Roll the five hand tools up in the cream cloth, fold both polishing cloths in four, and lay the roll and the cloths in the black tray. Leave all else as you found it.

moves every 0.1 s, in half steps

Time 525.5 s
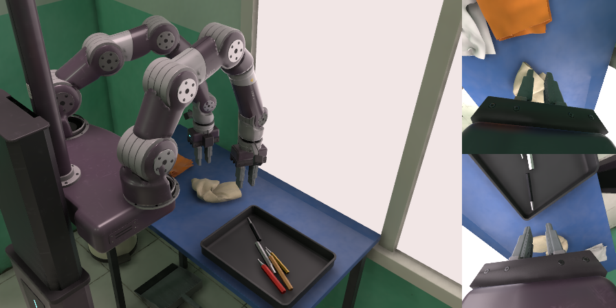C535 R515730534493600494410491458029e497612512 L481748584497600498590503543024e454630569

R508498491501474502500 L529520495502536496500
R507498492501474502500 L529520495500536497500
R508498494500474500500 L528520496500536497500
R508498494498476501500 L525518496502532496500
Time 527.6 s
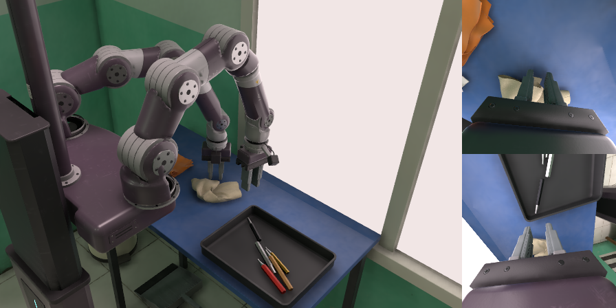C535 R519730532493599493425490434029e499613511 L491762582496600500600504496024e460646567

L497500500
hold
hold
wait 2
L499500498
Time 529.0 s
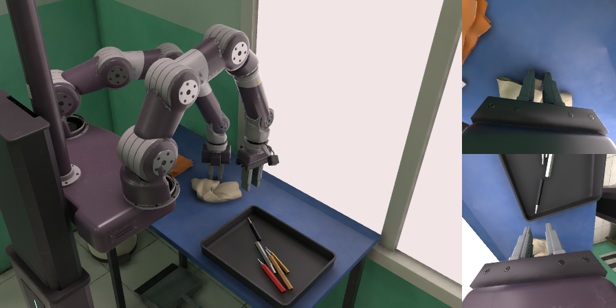C535 R518730532493599493425490434029e499613511 L491764582496600500600504496016e460648567

L494502499
L494504499500500500494
L492502499
L492502499500500500497
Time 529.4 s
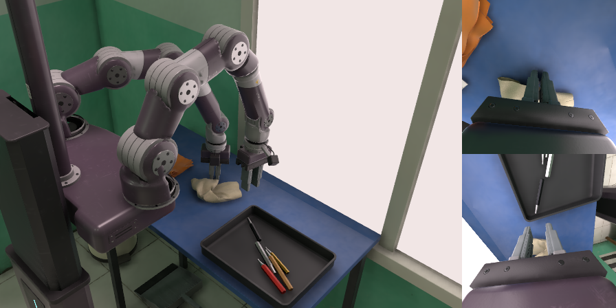C535 R518730532493599493425490434029e499613511 L490764582496600500600504496004e459648567

L492504499
L493504501
L492502499
R497498500 L492502499500500500495
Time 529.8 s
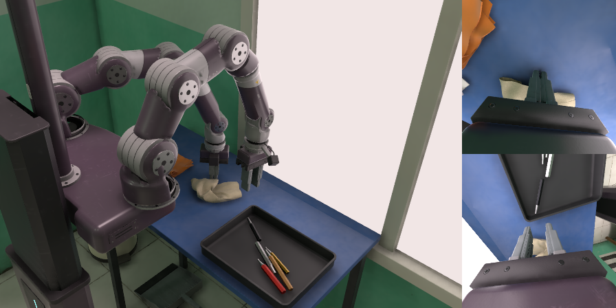C535 R519730532493599493425490434029e499613511 L489764582496600500600504496002e459647567

L490502500
hold
hold
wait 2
L494498499502498499500
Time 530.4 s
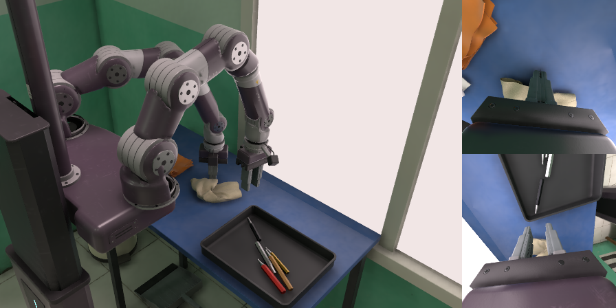C535 R518730532493599493425490434029e499613511 L489764582496600500600504496002e459647567

L496492501
L498480501
L498470501499496498500
L498464501
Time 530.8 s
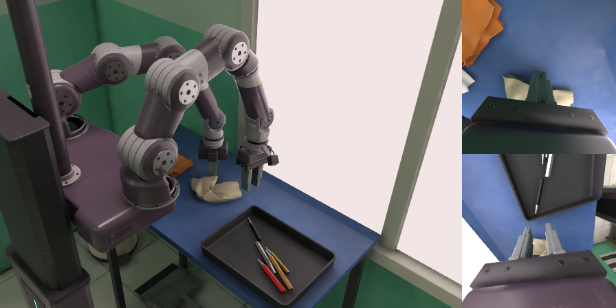C535 R518730532493599493426490434029e499613511 L488760583498600500600502499002e458643567

L497464500500496497500
L498464501500496497500
L498464501500496497500
L498464501499496498500
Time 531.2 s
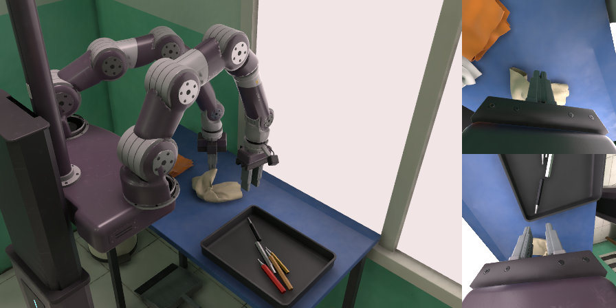C535 R518730532493599493425490434029e499613511 L488752583500600500600500502002e457636567

L498468501500496500500
L500476500500496500500
L500484500
L499492498
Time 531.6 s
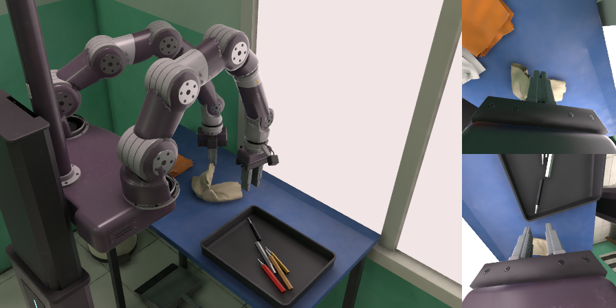C535 R518730532493599493425490434029e499613511 L489748583500600500600500504002e455632567

hold
hold
L497498500
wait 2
L499488498500498497500
L502478499500496497500
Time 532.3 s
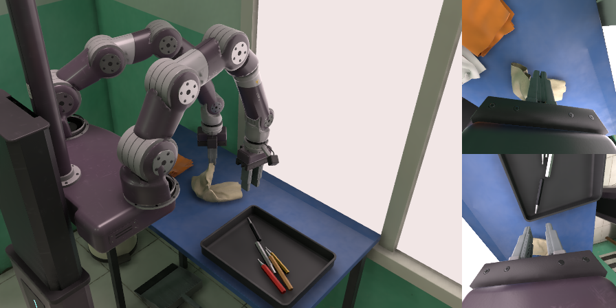C535 R518730532493599493425490434029e499613511 L489747583500600500600500504002e455630567

L502462499500490497500
L503448498502486496500
L503438498502486496500
L505436496502486496500
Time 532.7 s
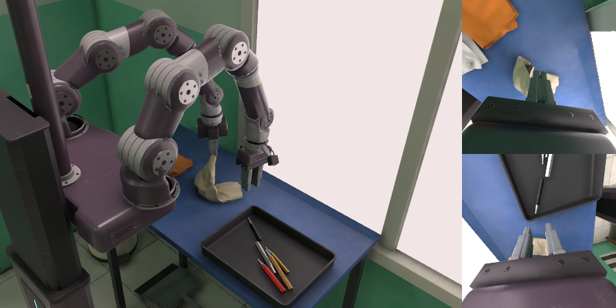C535 R518730532493599493425490434029e499613511 L490737583503600502599496513002e452622565

L505436496501484494500
L503436498501484494500
L504434499501484494500
L504434499501486494500
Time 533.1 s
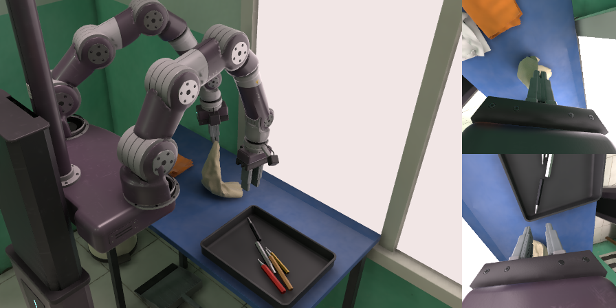C535 R518730532493599493425490434029e499613511 L491723583508600504597492525002e447611561

L504436499501486494500
L508436501503486490500
L508436501503486488500
L507436502503484485500
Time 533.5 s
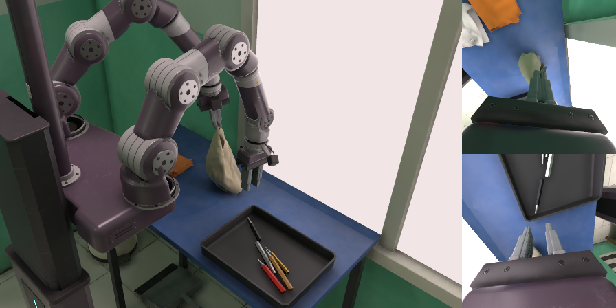C535 R518730532493599493426490434029e499613511 L493711583513599506593486533002e441602558

L508434504503484485500
L508434504502486486500
L507434502502486486500
L508434504503486485500
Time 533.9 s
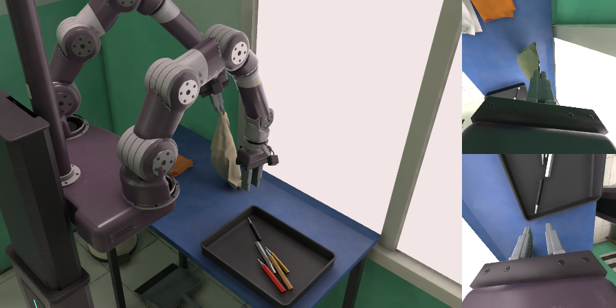C535 R518730532493599493425490434029e499613511 L495695584525596511586473544002e433594554

L507434502503486485500
L507434502505488483500
L508434501506492482500
L508434501507494479500
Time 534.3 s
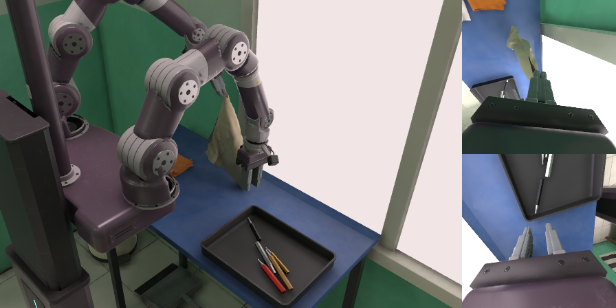C535 R518730532493599493426490434029e499613511 L497681584536592517577461550002e425588550

L508432501506496478500
L507432502507496479500
L507432502507496479500
L506434501508496478500
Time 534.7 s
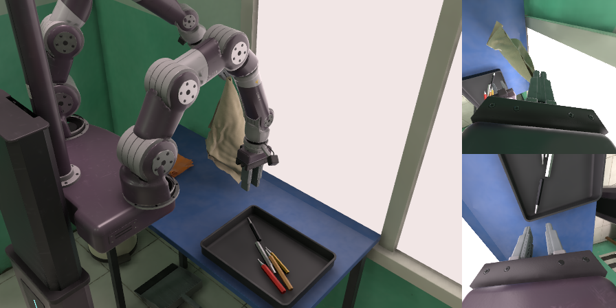C535 R518730532493599493425490434029e499613511 L499666585549584522568447550002e416583546

L506434501508496478500
L506438501505496481500
L504452499503496485500
L503470500504498489500
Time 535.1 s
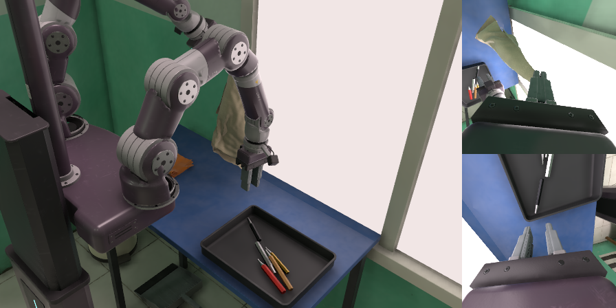C535 R518730532493599493425490434029e499613511 L501654585560575528558436550002e409580543

L500486500
hold
hold
hold
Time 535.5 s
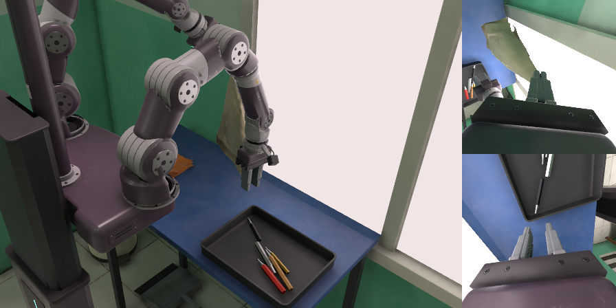C535 R518730532493599493425490434029e499613511 L501652585561574528557434549002e409580542

hold
hold
hold
hold
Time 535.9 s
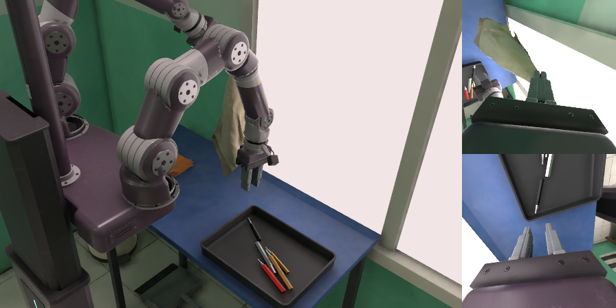C535 R518730532493599493425490434029e499613511 L501652585561574528557434549002e409580542

hold
hold
hold
hold
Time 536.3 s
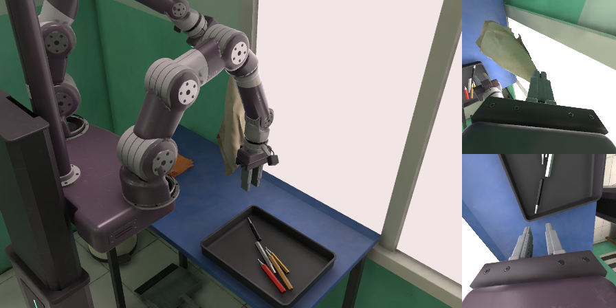C535 R518730532493599493425490434029e499613511 L501652585561574528557434549002e409580542

hold
hold
hold
hold
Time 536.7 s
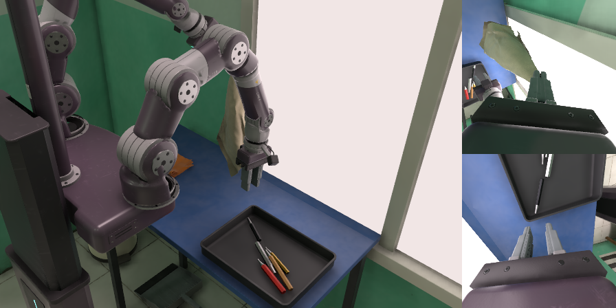C535 R518730532493599493425490434029e499613511 L501652585561574528557434549002e409580542

hold
hold
hold
hold
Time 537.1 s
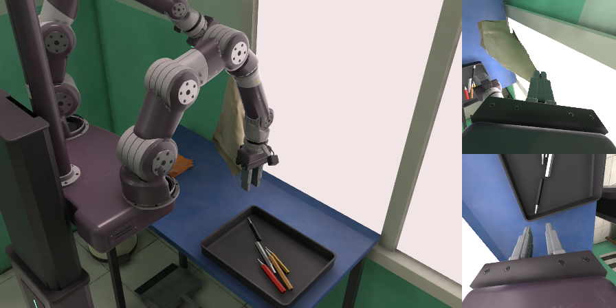C535 R518730532493599493425490434029e499613511 L501652585561574528557434549002e409580542

hold
hold
hold
hold
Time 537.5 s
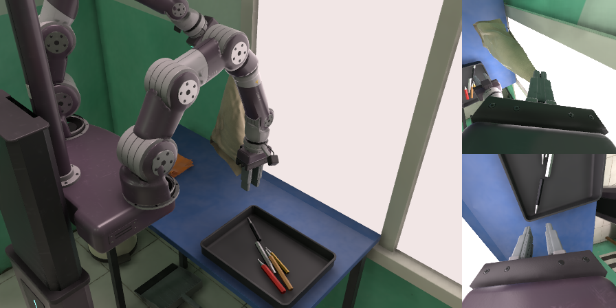C535 R518730532493599493425490434029e499613511 L501652585561574528557434549002e409580542

hold
hold
hold
hold
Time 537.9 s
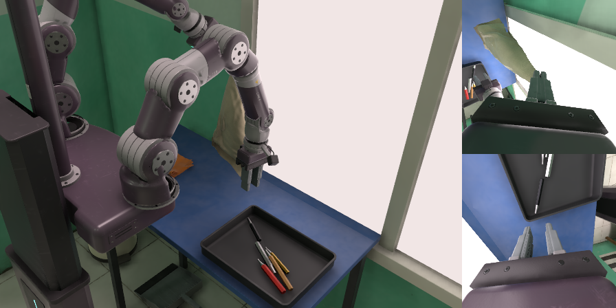C535 R518730532493599493425490434029e499613511 L501652585561574528557434549002e409580542

hold
hold
hold
hold
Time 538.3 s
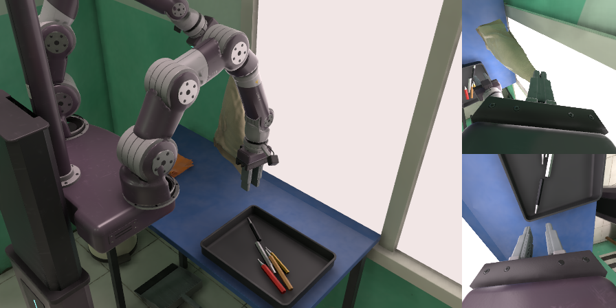C535 R518730532493599493425490434029e499613511 L501652585561574528557434549002e409580542

hold
hold
hold
hold
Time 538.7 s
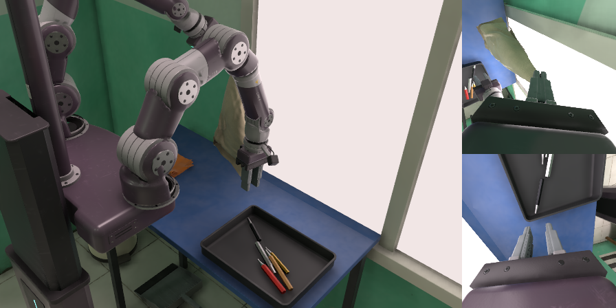C535 R518730532493599493425490434029e499613511 L501652585561574528557434549002e409580542

hold
hold
hold
hold
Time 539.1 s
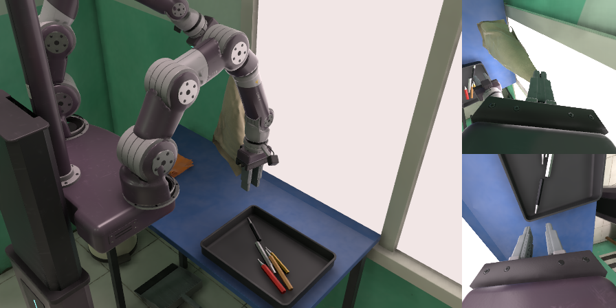C535 R518730532493599493425490434029e499613511 L501652585561574528557434549002e409580542

hold
hold
hold
hold
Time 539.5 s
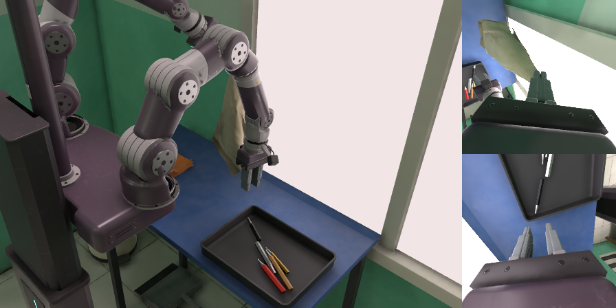C535 R518730532493599493425490434029e499613511 L501652585561574528557434549002e409580542

hold
hold
hold
hold
